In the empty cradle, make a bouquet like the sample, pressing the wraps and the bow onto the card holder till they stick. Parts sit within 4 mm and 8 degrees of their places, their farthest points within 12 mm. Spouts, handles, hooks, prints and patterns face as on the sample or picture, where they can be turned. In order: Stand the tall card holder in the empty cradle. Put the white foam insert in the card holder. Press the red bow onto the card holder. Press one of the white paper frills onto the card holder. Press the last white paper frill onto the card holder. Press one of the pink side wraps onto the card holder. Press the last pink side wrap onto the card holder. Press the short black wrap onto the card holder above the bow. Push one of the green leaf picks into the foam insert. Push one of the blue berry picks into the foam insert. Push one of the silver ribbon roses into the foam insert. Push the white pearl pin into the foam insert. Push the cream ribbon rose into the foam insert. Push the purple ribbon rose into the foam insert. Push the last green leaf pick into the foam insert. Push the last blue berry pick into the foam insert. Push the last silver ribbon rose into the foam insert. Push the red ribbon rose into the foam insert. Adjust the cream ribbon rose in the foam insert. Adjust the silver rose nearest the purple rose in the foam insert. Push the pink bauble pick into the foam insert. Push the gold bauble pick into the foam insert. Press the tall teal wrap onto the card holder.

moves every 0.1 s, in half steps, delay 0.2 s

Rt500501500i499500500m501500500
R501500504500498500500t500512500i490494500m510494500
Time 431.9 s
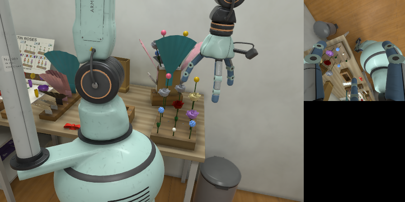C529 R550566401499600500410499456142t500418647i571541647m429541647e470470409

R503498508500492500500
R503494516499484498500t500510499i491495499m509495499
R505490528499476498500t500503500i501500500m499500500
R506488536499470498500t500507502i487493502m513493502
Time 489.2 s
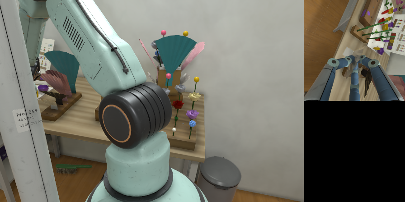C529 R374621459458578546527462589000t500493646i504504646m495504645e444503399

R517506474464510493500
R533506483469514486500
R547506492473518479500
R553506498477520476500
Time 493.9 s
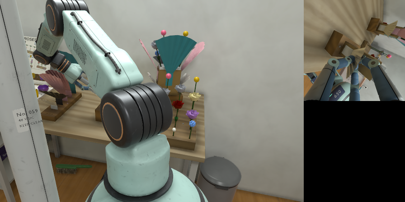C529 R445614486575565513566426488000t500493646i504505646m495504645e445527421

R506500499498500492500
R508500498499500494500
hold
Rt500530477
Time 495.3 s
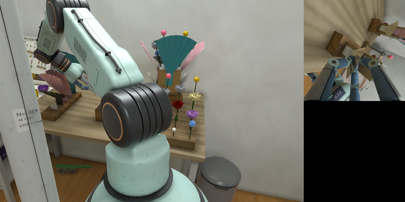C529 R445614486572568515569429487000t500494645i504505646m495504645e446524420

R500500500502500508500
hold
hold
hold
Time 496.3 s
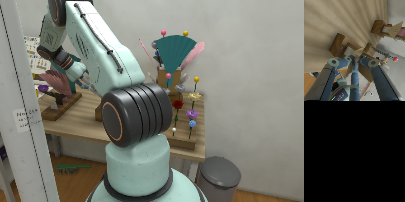C529 R445614486567573516574435486000t500493646i505505646m495505645e448521419

Rt500486499i514506499m490505500
Rt500490500i515506500m491504501
R500498500t500496501i513505501m494502501
R502498500i503501501
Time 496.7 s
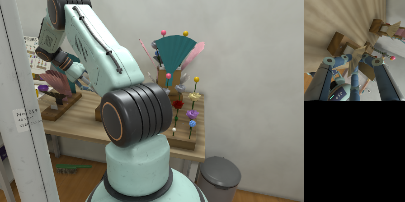C529 R446614486570570514571431487015t500482646i511509645m488509645e447523420

Ri498499501
hold
Ri498499500m499500500
hold
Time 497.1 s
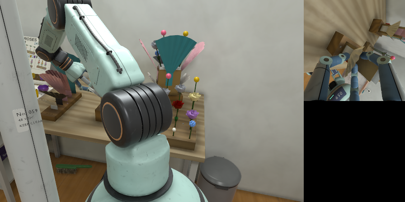C529 R446613486570570515571431487029t500478647i522512646m482511646e447522420

hold
R492490500
R481480496
R470470494
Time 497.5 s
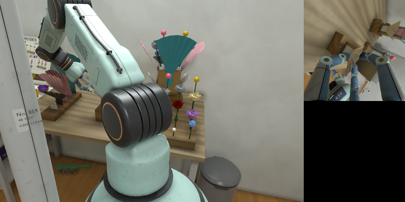C529 R446613486570570515571431487028t500478647i519511647m481511646e447522420

R464464493
R470470494
R483480495
R491492498
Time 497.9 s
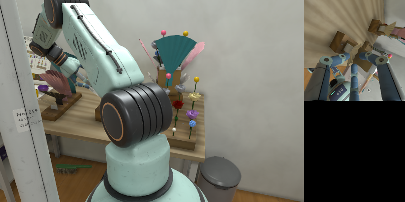C529 R440607485570570515571431487028t500478647i519511647m481511646e445521418

hold
hold
R500500500
R498500498t500501500i499500500
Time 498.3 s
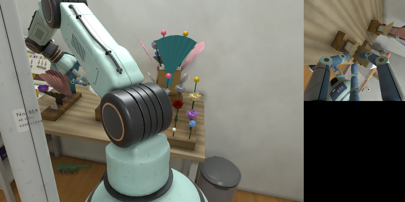C529 R438605485570570515571431487028t500478647i519511647m481511646e444521417

R489498496500496498500t500505498i495497498m505498498
R476494491498492498500t500501500i499500500m500501500
R454488483493484497500t500504498i495497498m505497498
R432482475491476496500t500499501i501501501m498501501
R417474472491470494500t500503499i496498498m503498499
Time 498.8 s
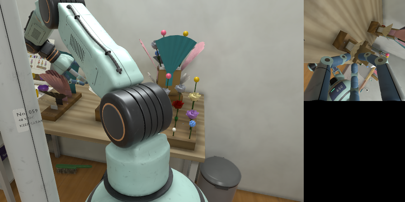C529 R434604483570569517571430491023t500481646i517510646m483510646e443521416

R409468474490466492500t500498501i502501501m499501501
R413472473490466492500
R420480475489466494500
R428488478489466494500m499500501
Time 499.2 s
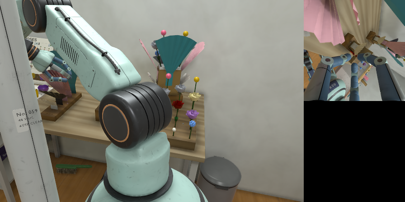C529 R418599478569568526568427510019t500482646i515509645m484509645e436523410

R437496480490466492500
R445508482490466492500
R453520487488466492500
R459532490490466492500
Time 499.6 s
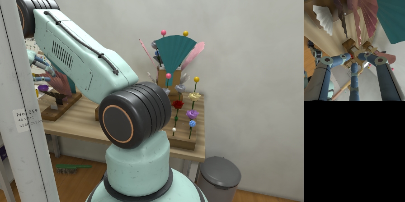C529 R400596473564567539557425535023t500480646i517510646m483510647e429526404

R464540491491466494500
R470544494489466494500
R474550495488466492500
R479556496490466492500
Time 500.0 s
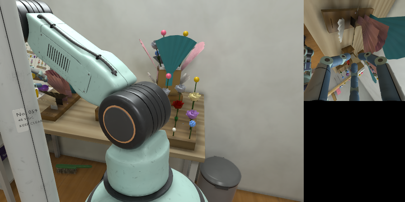C529 R392602471557566548543426552023t500480646i517510646m483510647e426528400

R483558497491468494500
R490552500491474496500
R498546502493482495500
R503534505495490497500
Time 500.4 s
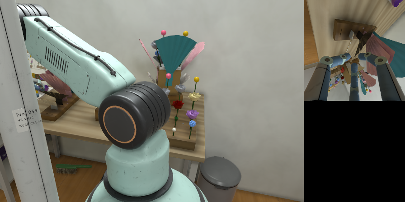C529 R386615471547568556522429567023t500480646i517510646m483510647e424530399

R504522507498494500500
R503512505498496500500
R502506502
hold
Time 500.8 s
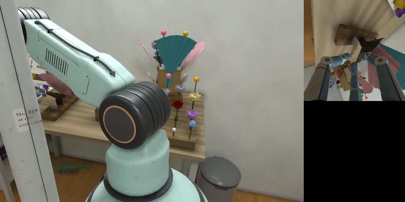C529 R387622472544569558515431571023t500480646i517510646m483510647e423532400

hold
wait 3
R506508509
R511518516
R517528525500502500500
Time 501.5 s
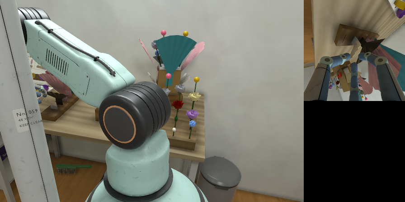C529 R387622472544569558515431571023t500480646i517510646m483510647e423533400

R518534529
R517530523500502500500
R511520514
R503510505
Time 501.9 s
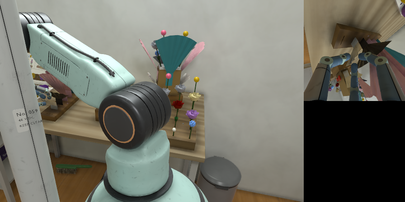C529 R390628477545569557515431571023t500480646i517510646m483510647e424536403

R500502502
hold
hold
Rt500505500i496498500m505497500
hold
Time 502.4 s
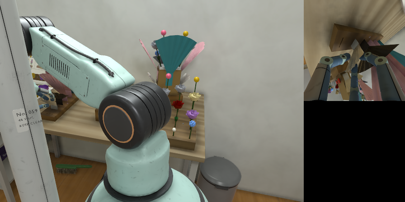C529 R392631479545569557516431571023t500480646i517510646m483510647e424538405

Rt500505500i496498500
Rt500505500i496497500m505497500
Rt500505500i496497500m505497500
Rt500505500i496497500m505497500
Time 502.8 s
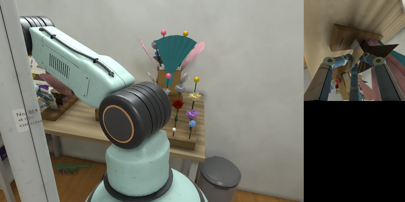C529 R392631479545569557516431571014t500485646i514508646m487507647e424538405

Rt500505500i496498500m505497500
Rt500499500i495498500m505497499
Rt500499500i495497500m505496499
Rt500513493i486491491m516490489
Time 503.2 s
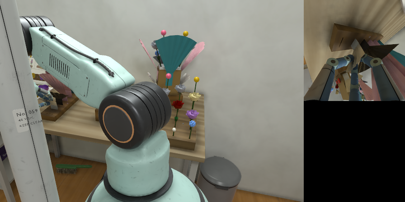C529 R392630479545569557516431571004t500490647i509506647m491505648e424538405

Rt500526484i473484476m529483474
Rt500534475i465480461m537479459
Ri466480463
Rm536479461
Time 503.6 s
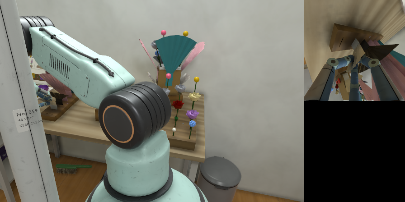C529 R392631479545569557516431571000t500491646i505503646m495503646e424538405

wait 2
R500492500
R500480500
R500470500
R499464496500498498500
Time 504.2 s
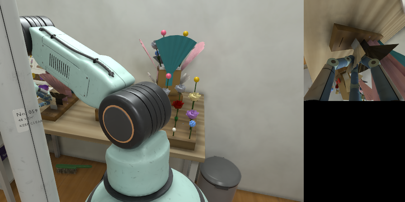C529 R392630479545569557516431571000t500492646i505503645m495503646e424538405

R497460484497492496500
R498460470493484495500
R505462462489476494500
R516468458486470493500
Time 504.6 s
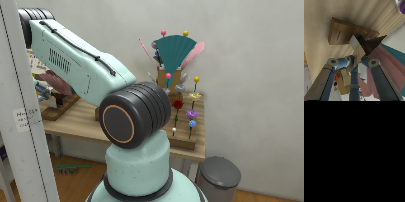C529 R391623477544569557513432572000t500492646i505503645m495503646e426532403

R529476463486468491500
R541482469484466491500
R553490477482466491500
R566494483482468491500
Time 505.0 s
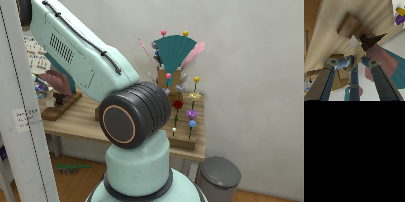C529 R394616469535572560493438578000t500492646i505503645m495503646e431516398

R580498490480470494500
R591502494480470494500
R602506498480470494500
R606508501479472496500
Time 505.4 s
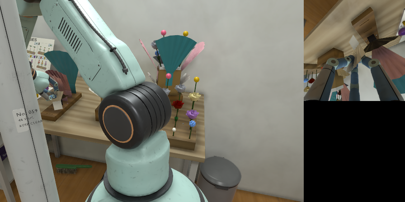C529 R406614465526577558472449581000t500492646i505503645m495503646e443502397

R608510499479476498500
R609510496482478500500
R611510492484478503500
R609508486485478505500
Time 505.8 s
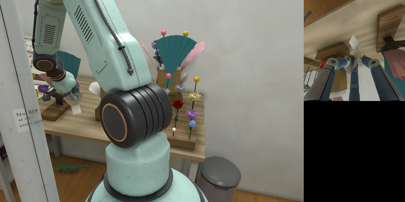C529 R431616464515586549450464579000t500492646i505503645m495503646e458492398

R610506478483478507500
R609506474486476509500
R606502468488476513500
R603500463489476518500
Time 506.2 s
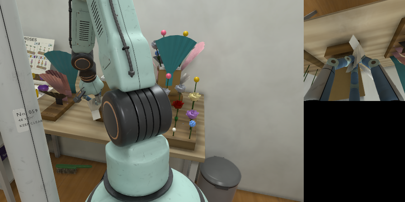C529 R455618461504592540438471573000t500492646i505503645m495503646e473485398

R595494464497474523500
R582488473503474524500
R565482491509474523500
R555478509513476524500
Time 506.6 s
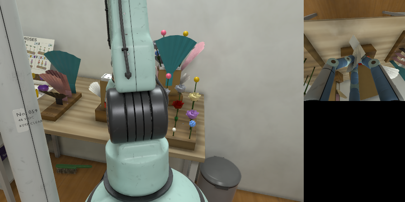C529 R477618453484593533429466562000t500492646i505503645m495503646e487481396

R549478531518476521500
R547482552522476518500
R546486568524476516500
R542492575523478512500
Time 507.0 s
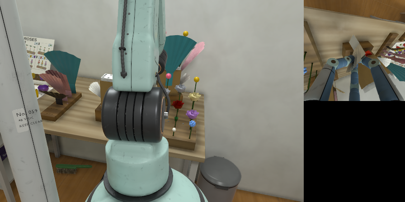C529 R489613455461585536427448544000t500492646i505503645m495503646e499481398

R530500569520482508500
R515508556515488505500
R502512538511492502500
R497510523506496501500
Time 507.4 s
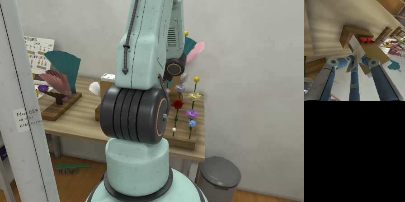C529 R497611470447574541427436522000t500492646i505503645m495503646e509488408

R494506511
R495502505
R498502502
hold
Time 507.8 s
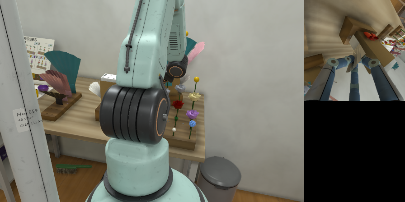C529 R497613476445572542427434516000t500492646i505503645m495503646e510492413

hold
hold
hold
R496504501501500504500
R493506504504498507500
